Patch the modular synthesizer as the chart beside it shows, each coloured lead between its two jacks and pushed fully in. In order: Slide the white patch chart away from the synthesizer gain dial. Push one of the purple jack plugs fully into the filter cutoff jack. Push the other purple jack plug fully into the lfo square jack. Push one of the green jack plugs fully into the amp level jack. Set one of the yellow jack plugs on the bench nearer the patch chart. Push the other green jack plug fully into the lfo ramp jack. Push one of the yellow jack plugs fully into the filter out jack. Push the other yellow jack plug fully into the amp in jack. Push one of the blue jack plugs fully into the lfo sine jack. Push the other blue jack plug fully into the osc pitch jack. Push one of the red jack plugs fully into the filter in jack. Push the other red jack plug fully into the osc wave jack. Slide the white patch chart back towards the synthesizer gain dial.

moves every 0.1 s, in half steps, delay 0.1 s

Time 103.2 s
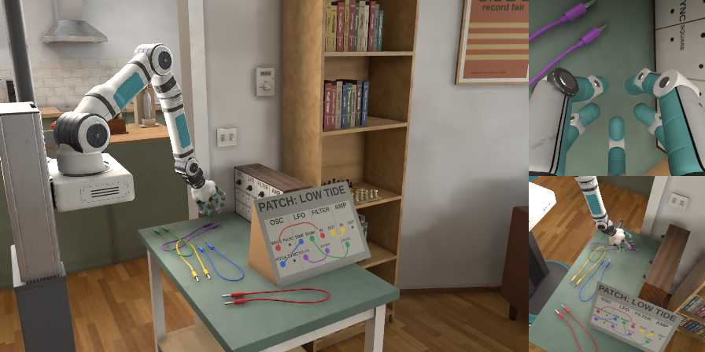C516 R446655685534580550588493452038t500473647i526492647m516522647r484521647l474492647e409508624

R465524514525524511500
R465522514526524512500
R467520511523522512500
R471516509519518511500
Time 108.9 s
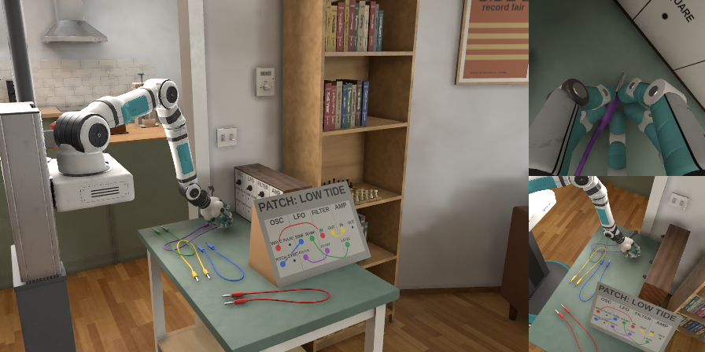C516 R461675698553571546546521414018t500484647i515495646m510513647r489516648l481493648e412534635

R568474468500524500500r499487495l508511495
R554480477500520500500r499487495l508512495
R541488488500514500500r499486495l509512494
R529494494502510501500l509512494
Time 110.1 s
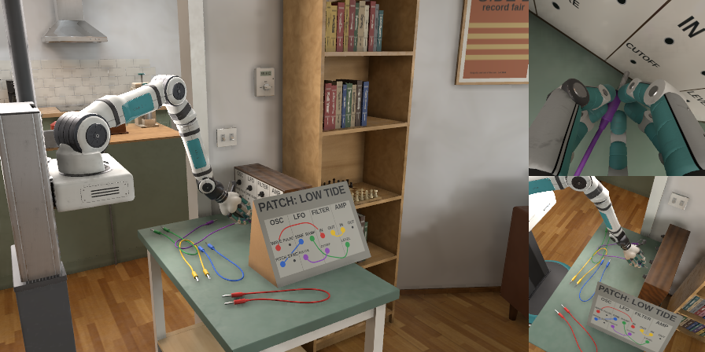C516 R479670692560572535528522407017t500484647i515495646m510513647r491515647l484493647e417533632

R512498507r498482493l510515492
R514498505l510516492
R512498504r497481492l510516491
R512496504
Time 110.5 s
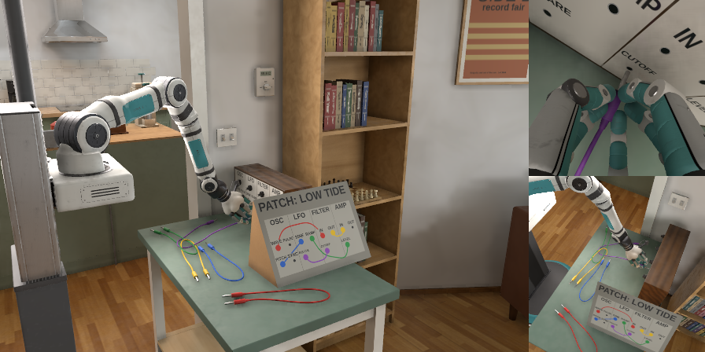C516 R482670694561572534527521406017t500484647i515495646m510513647r492515647l484493647e418534632

R509496504l511517491
R508496503r497481492
R504496501r496480492l511518491
hold
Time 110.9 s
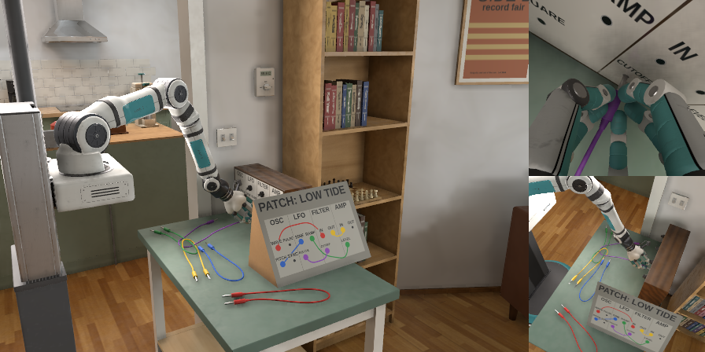C516 R484669695560572533527521406017t500484647i515495646m510513647r492515647l484493647e419535632

Rr496479491l511518490
Rl511519490
hold
R500498497502500494500
R500498497505500489500r495478491
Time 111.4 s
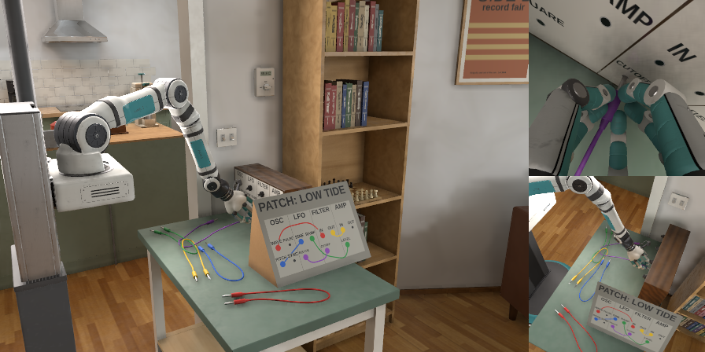C516 R484669695562571534527521406017t500484647i515495646m510513647r492515647l484493647e419535632

R500498497507498488500l512520490
R500496497507498488500r495478490l512520489
R500496497508498489500r495477490
R498498499509498487500l513521488
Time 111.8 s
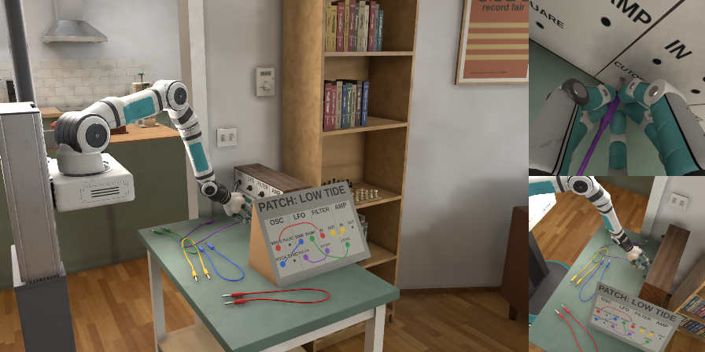C516 R484669695567565537530523407017t500484647i515495646m510513647r491515647l484493647e418537633

R500498497508500486500
R501496498507500488500r496476490
Rr496476489l513522487
R503496500502500497500
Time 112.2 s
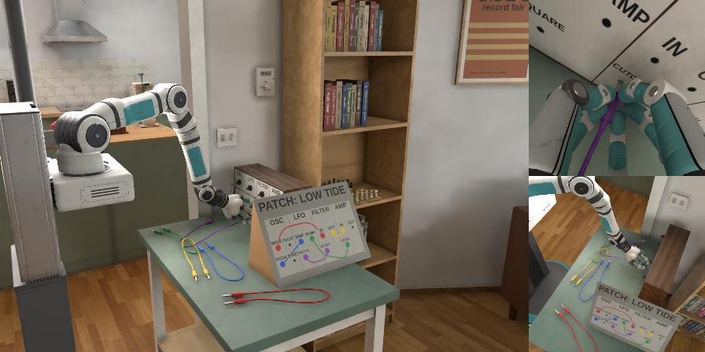C516 R484669695571557541532525409017t500484647i515495646m510513647r490515647l483493647e418540634

R504496501r496475489l514522487
R504496501r497475488
R504496501r497474488l515522487
R506496502r497474487l515523486
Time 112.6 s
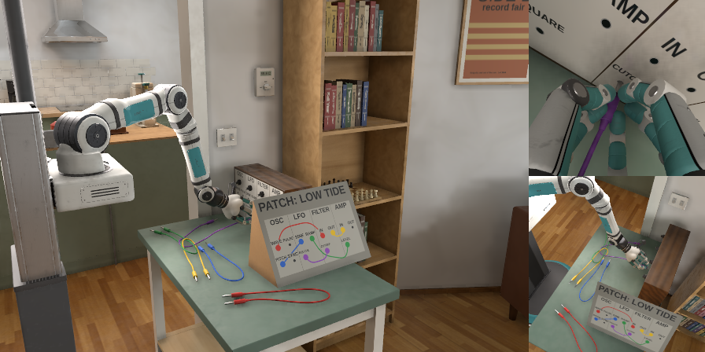C516 R484669695572556541532525409018t500484647i515495646m510513647r490515647l483493647e418540634

hold
R506496502r497473487
Rl516523485
R509494501r498473487
Rr498472487
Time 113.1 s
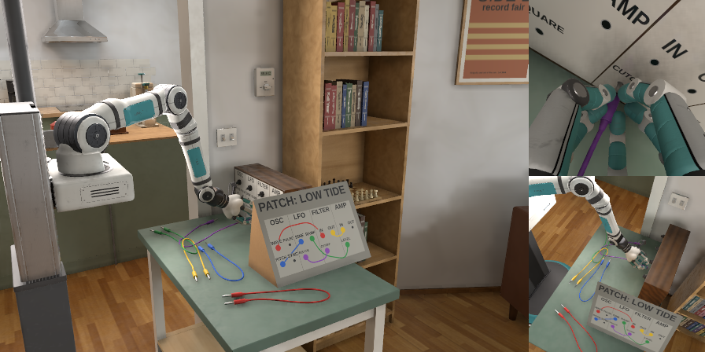C516 R485669695572557541532525409018t500484647i515495646m510513647r490515647l483494647e418541634

Rr498472486l517524485
R506496502l517524484
R508494503r498471485
R512494504
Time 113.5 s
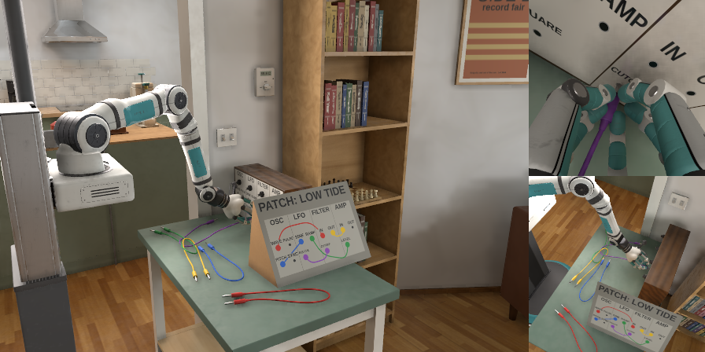C516 R485669695572556541532525409018t500484647i515495646m510513647r490515647l483494647e418541634

R515494506r498470485l518524484
R519492509l518524483
R522492511r499470484
R523492512l519525483
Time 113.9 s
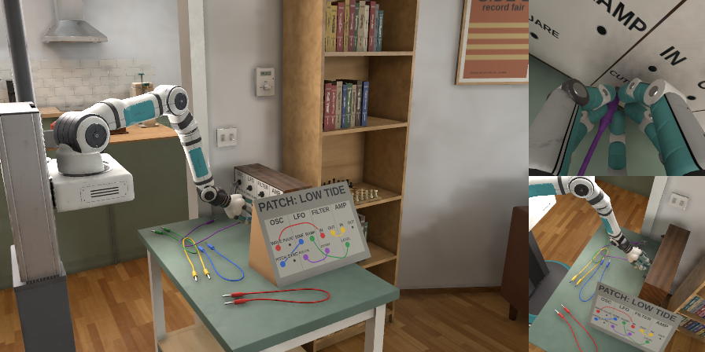C516 R486669696571557541532525409018t500484647i515495646m510513647r490515647l483494647e419541633

R522494511r499469484l519525483
R519494509l519525482
R517492507r500469483l520525482
Ri501500501
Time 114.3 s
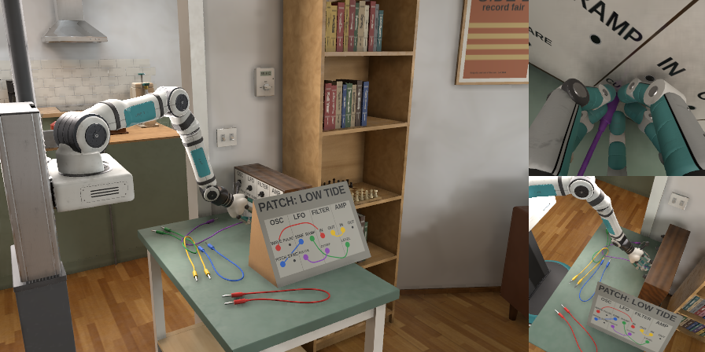C516 R489669697571557541532525409018t500484647i515495646m510513647r490515647l483494647e419542633

R514492508r500468483l520525481
Rr500468482l521526481
hold
R512492507r501467482
R506494502i502499501l521526480
R497498498l522526480
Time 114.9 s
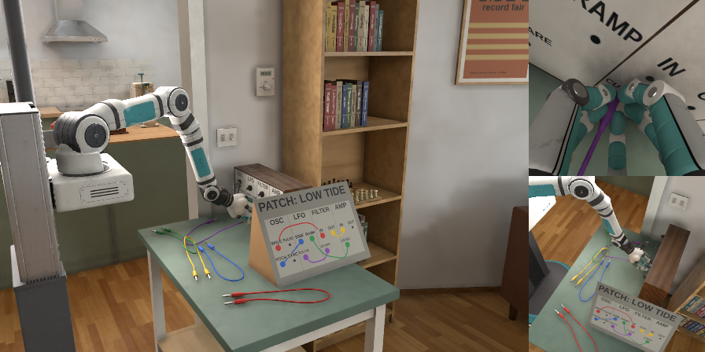C516 R489669697571557541532525409017t500484647i514495646m510513647r490515647l483494647e419542633

R494498495r501467482
R492498494i500501500r500467481
R492498494i499500500r500467481l521527480
Rl521527479
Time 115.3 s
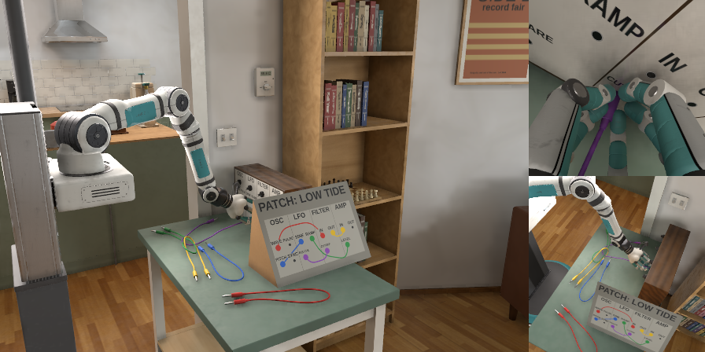C516 R488670697572556541532526409016t500484647i516495647m510513647r492514647l485493647e419543633

Rl521528479
Rr498466481l520528479
Rr498466480
Rt500502500r497484492l507514492
Rr496505500l494498500
hold
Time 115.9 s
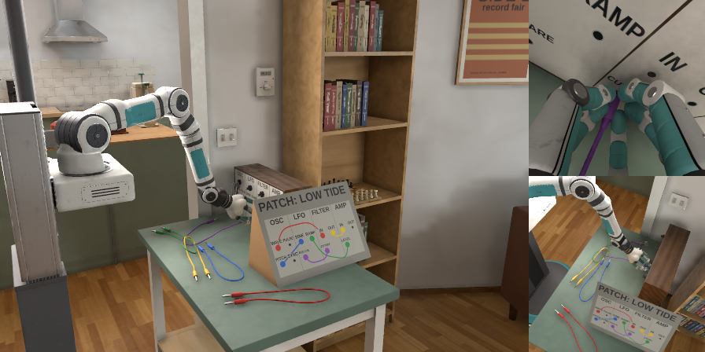C516 R488670697572556541532526409016t500485647i515495647m510513647r492515647l485493647e419543633

Ri501500500r496505500l494499500
Rr496505500l494499500
Rr495505500l494499500
Rr498502501l498499501
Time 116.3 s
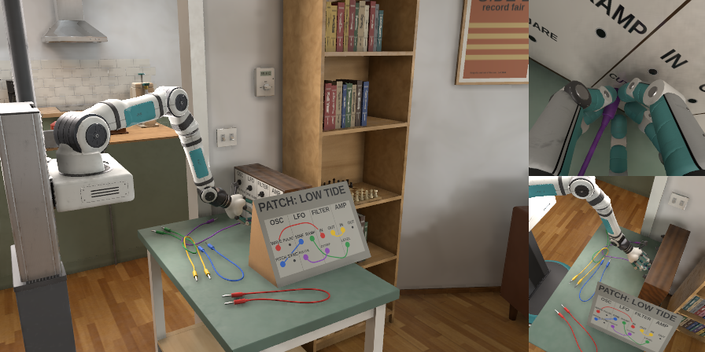C516 R487669697572556541533526409020t500486647i515495647m510513647r488521647l478491647e419542633

Rr498500501l499500501
Rr499499500l500501500
hold
Rl499501499
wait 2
R486482495492494497500
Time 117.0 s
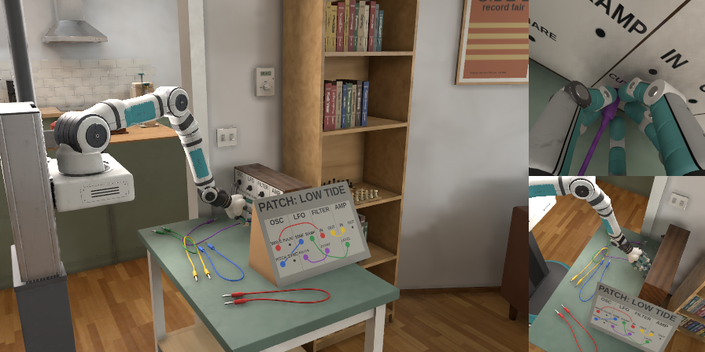C516 R487670697572556541532525409022t500486647i516495647m510513647r485522647l475492646e419542633

R469464495484488495500
R444448501482486497500
R422446508486484502500
R405466515491484506500
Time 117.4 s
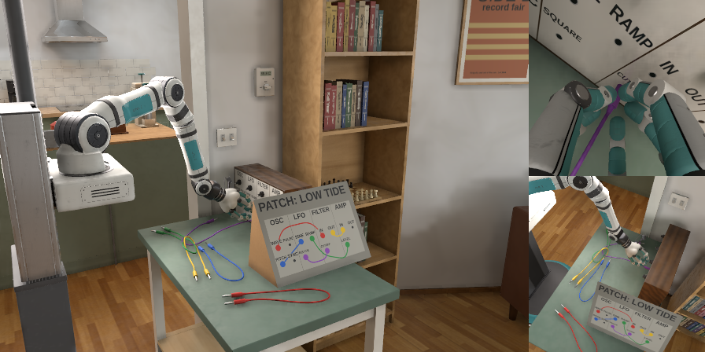C516 R478662697569559542541515410022t500486647i516495647m510513647r485522647l475492646e415534634

R400492518496486509500
R397508522499486509500
R396512523500486510500
R395512522502484511500
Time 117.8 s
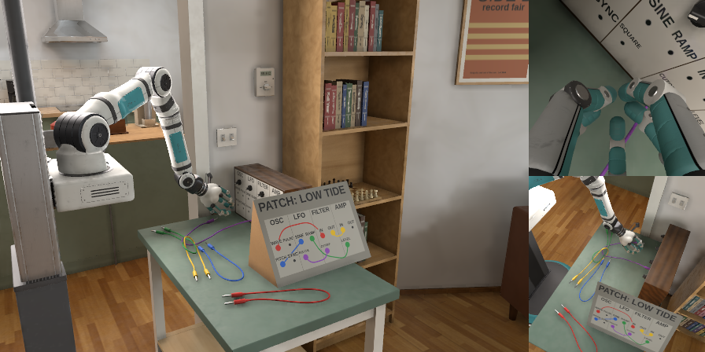C516 R456661701561564547550515415022t500486647i516495647m510513647r485522647l475492646e405526636

R397510522502482511500
R407508516500484510500
R416504513500486510500
R434502509501488508500
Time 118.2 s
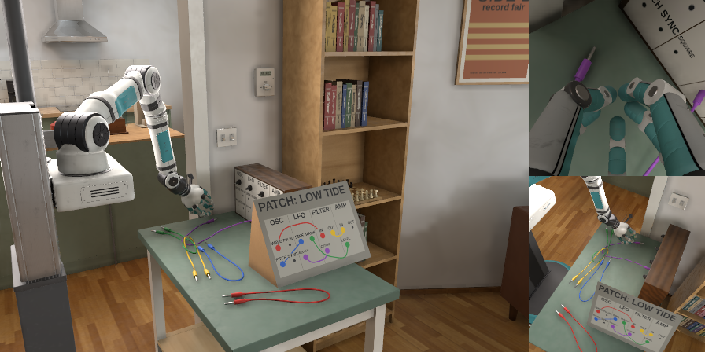C516 R434663706550568554558519421022t500486647i516495647m510513647r485522647l475492646e395525639

R454502506501492506500
R477500501500496503500
R491498499
hold
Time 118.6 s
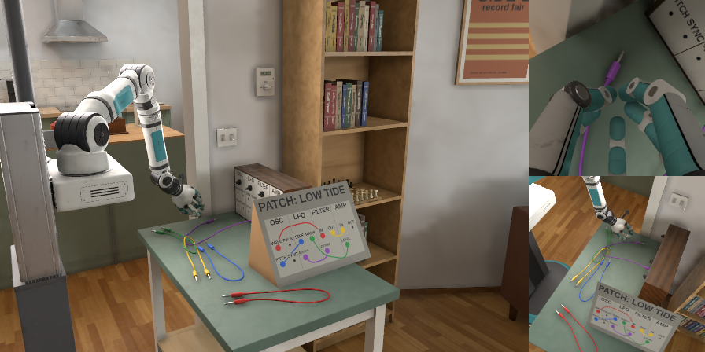C516 R426664708545569556561522424022t500486647i516495647m510513647r485522647l475492646e390524640

R500498497
R503500500
R514508515
R526520532
R535530543502500501500
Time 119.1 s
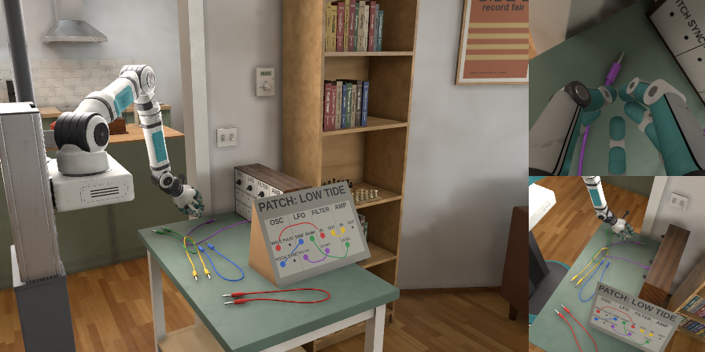C516 R427665709545570556561522424022t500486647i516495647m510513647r485522647l475492646e391525640

R539538546
R534538538
R523536527
R514530515
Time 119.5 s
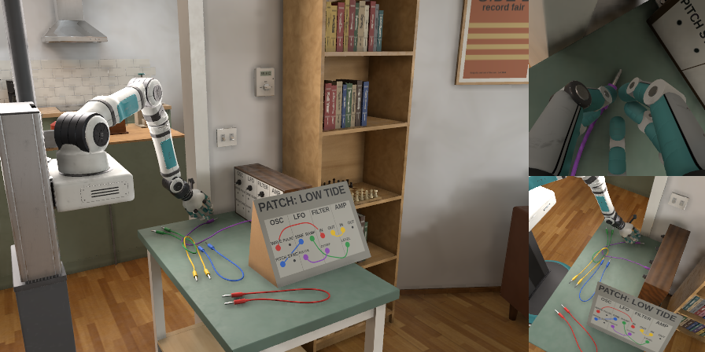C516 R435674720544570556561522424022t500486647i516495647m510513647r485522647l475492646e396539643

R507524508
R503518502
R502514501
hold
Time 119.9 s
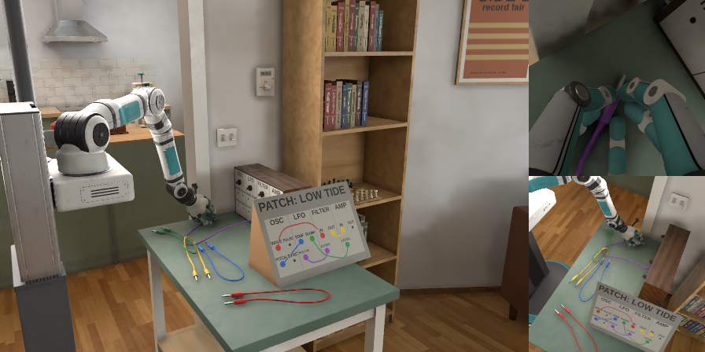C516 R437679722544570556561522424022t500486647i516495647m510513647r485522647l475492646e397544644

R500502497r497500501l498500501
Rr495501501l496500502
Rr493502502l494500503
Rt500498500i499500500r499499501l500501501
Rr502496501l503502501
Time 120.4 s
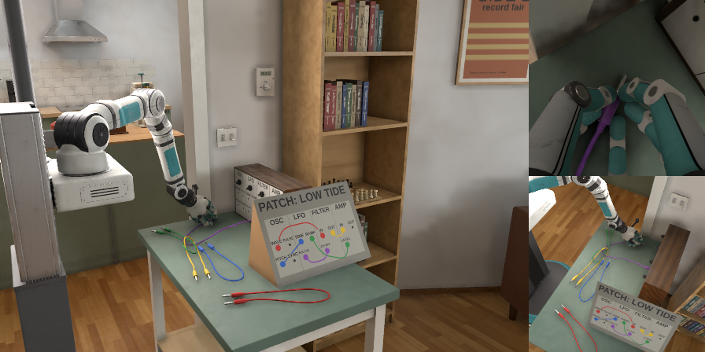C516 R437680722544569557561523424021t500486647i516495647m510513647r486521646l476492646e397545644

R500506497l504502500
R498506499r502496500l504502500
R500504497r502495500l498501500
R500504497l504503501
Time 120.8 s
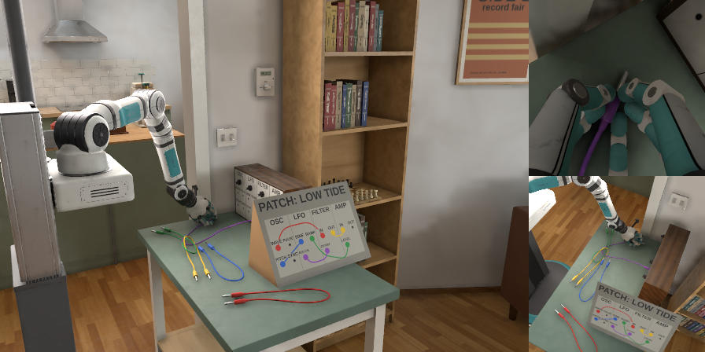C516 R437681722544570557561523424018t500484647i515495647m510513647r491517646l482492646e397546644

R500504497r500495500l503504501
Rr499495500l503505501
Rr497495500l502506501
Rl501506500
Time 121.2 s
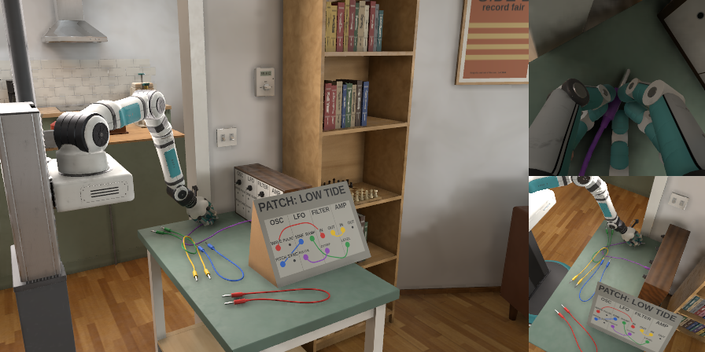C516 R437682722544570557561523424017t500484647i515495647m510513647r494515647l486491647e397546644

Rr496494500l501507500
Rr495494499
R500500497500502500500l500508499
R500496497502504501500r494493499l500509498
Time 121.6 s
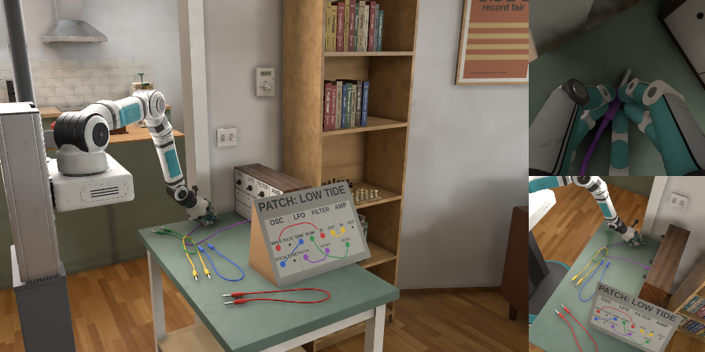C516 R437682722544570557561523424016t500484647i515495647m510513647r494515647l486491648e397546644

R501488496502506501500r494493499l499509498
R506476492500510503500r494492498l500510497
R514466491500514503500r495491497
R536464484500520500500r497490496l503510496
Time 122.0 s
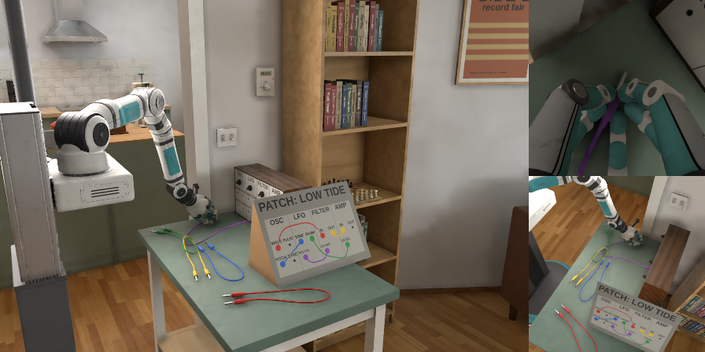C516 R439677721547570554555524420019t500484647i515495647m510513647r489517648l482493648e396542644

R555468479498524499500r497489496l505510496
R573470474497526500500r498489496
R582476473497528500500r498488496l506511496
R572484476497524500500r499487495l507511495
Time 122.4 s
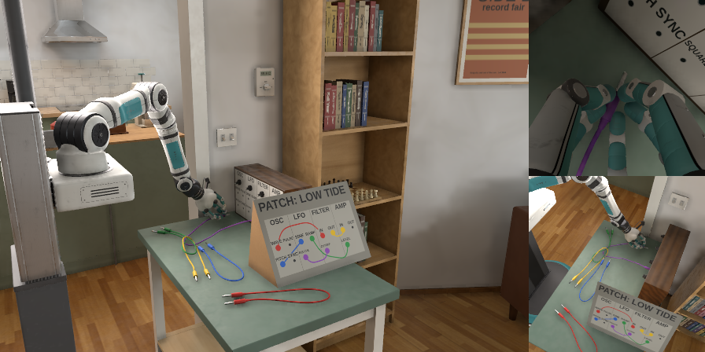C516 R452672716555571544541523412019t500484647i515495647m510513647r489516648l481493648e400539642

R557488483497520500500
R543490492498514499500r499486495l508512495
R531492498501510498500r500486494l508512494
R516496499r500485494l509512494
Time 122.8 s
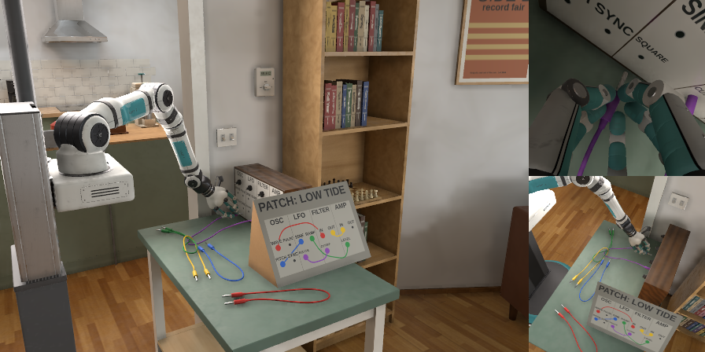C516 R464670714560571535529522407018t500484647i515495647m510513647r489516648l482493648e405539640

Rl509513494
Rr500484494l509513494
Rl510513493
R501498496r499483493
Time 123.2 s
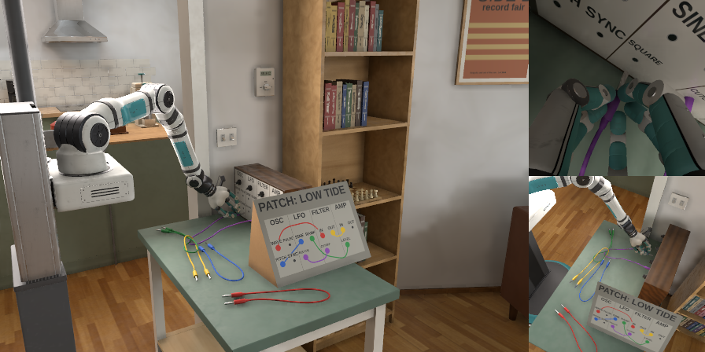C516 R465670714561571535527522406018t500484647i515495647m510513647r491516648l483493648e405540640

R506494499l510514493
R513492502500502497500r499483493
R516494505l510515493
R514498505r498482492l510515492
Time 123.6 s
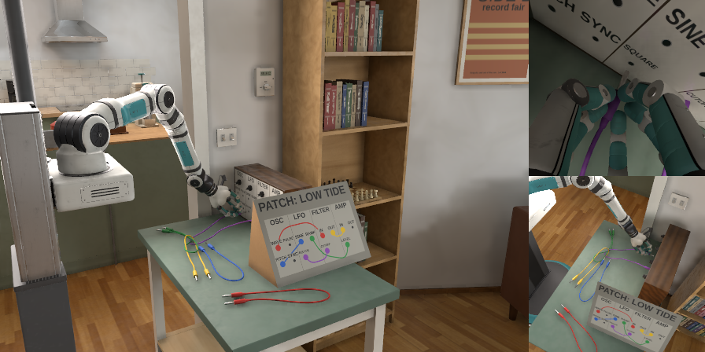C516 R467670715562571534527522406017t500484647i515495647m510513647r491515647l484493647e406541640

R512496504
R509496504r498481492l510516492
R509496504
R508496503l510517492
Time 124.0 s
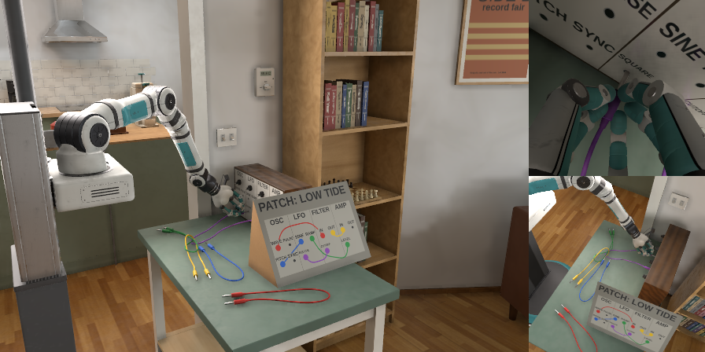C516 R470670716562571534527522406017t500484647i515495647m510513647r491515647l484493647e407542640

R504496501r497480492l510517491
R501496498
hold
Rr497479491l510518491
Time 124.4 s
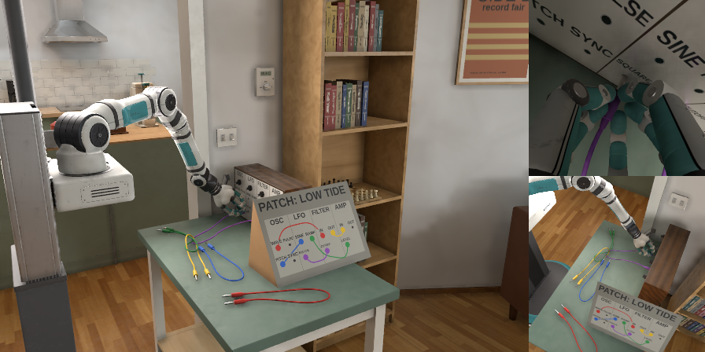C516 R471669717562571534527522406017t500484647i515495647m510513647r491515647l484493647e407543640

hold
R500498497501500498500
R500496497504500495500r497478490l510519490
R498496496504498491500
R498496496505498489500
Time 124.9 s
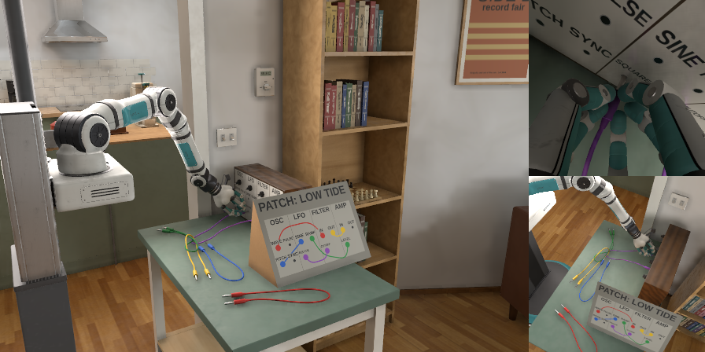C516 R471669717564569535528522407017t500484647i515495647m510513647r491515647l484493647e407543640

R500498497505498489500r496477490
R500498497507500490500l511520490
R500496497508500489500
R500496497507498488500r496476489l511520489
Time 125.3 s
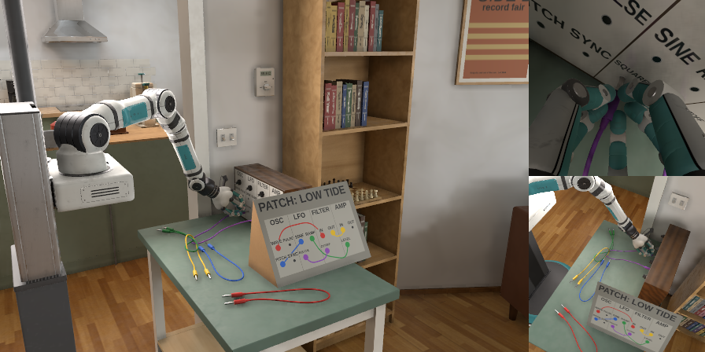C516 R471669717568563538530524408017t500484647i515495647m510513647r491515647l484493647e406545641

R501498498505498489500l512521489
hold
R502496501502500497500
R503494500r497475488l512522488
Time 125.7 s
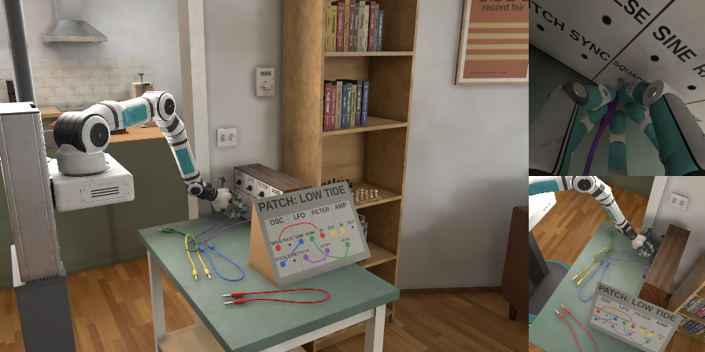C516 R471669717571557541533525409017t500484647i515495647m510513647r490515647l484493647e406547641

Rl513522488
R503496500
R504496501
Rr497474487l513523487
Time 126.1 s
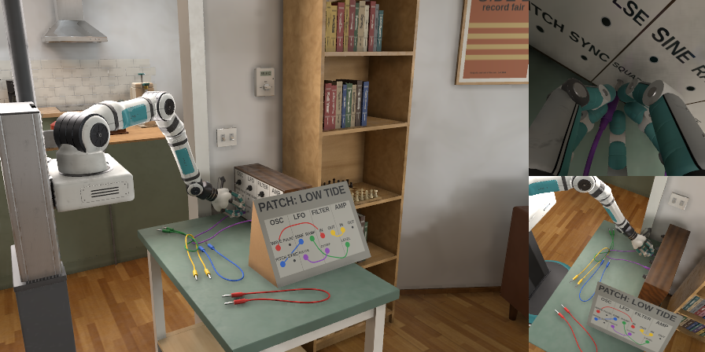C516 R471669717572556541533525409017t500484647i515495647m510513647r490515647l483493647e406547641

R504494501
Rl514523487
R506496502
Rr498473486l514523486
R507494500l515524486
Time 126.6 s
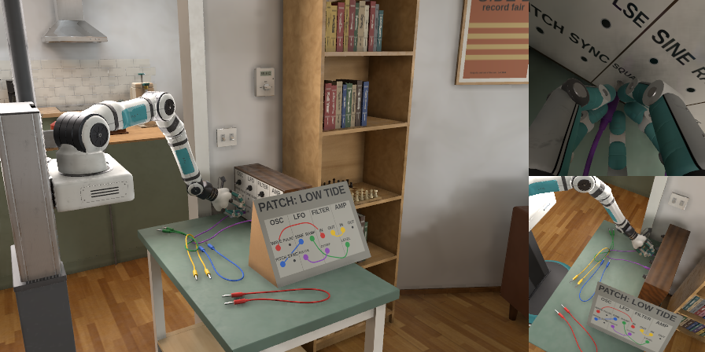C516 R471669717572556541533525409017t500484647i515495647m510513647r490515647l483494647e406547641

Rr498472486
R504494501
Rl515524485
R506496502r498472485
Rr498471485l516524485
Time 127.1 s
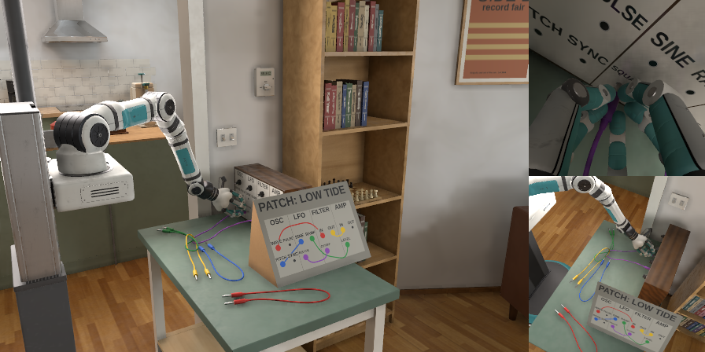C516 R472669718572556541533525409017t500484647i515495647m510513647r490515647l483494647e406547641

R507494500
R510494503l516525484
R515494506
R519492509r499470484l517525484
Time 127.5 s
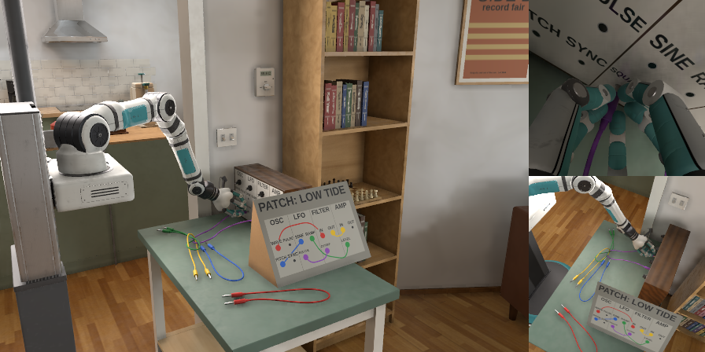C516 R473669718571557541533525409017t500484647i515495647m510513647r490515647l483494647e406548641

R520492510
R523494509
R525494511r500469483l518525483
R519494509
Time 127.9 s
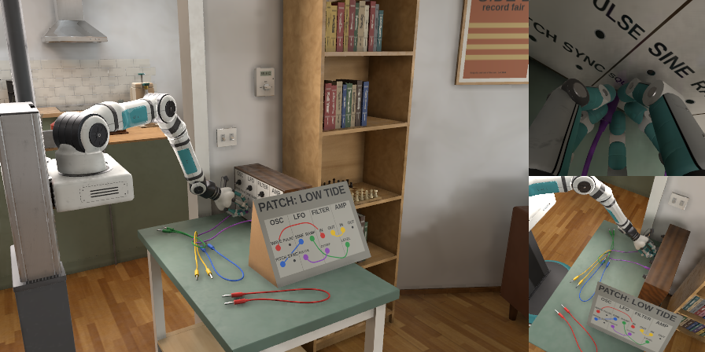C516 R474669719571557541533525409018t500484647i515495647m510513647r490515647l483494647e407549641

R515494506r500468483l519525483
Ri501500500
Rr500468482l519525482
Rr500467482
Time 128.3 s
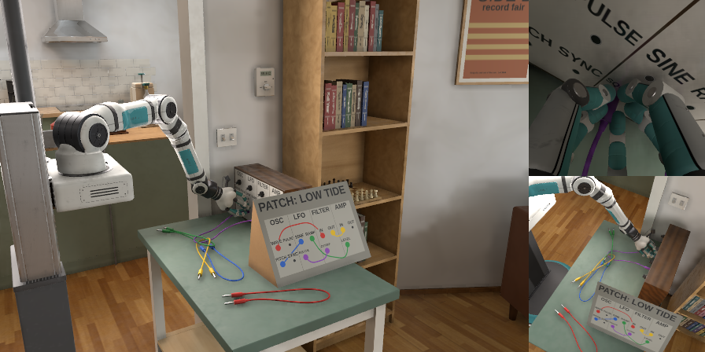C516 R476669720571557541533525409017t500484647i515495647m510513647r490515647l483494647e408550640

Rl520525482
hold
R504496501r501467481l520526481
R498498496r501466481
R495498494l521526481
R493498492
